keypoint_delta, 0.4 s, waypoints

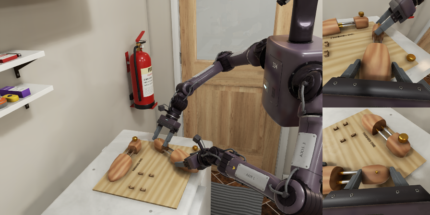R -52 698 1130, -50 75 -42, -63 1 77, 72. L 58 718 995, -55 50 66, 77 0 64, 84. Base. Camera 752, -3 42 91, 100 7 0

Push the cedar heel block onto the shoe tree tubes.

R504501495494500508506500493 L500500500492501494507500506 B500500500
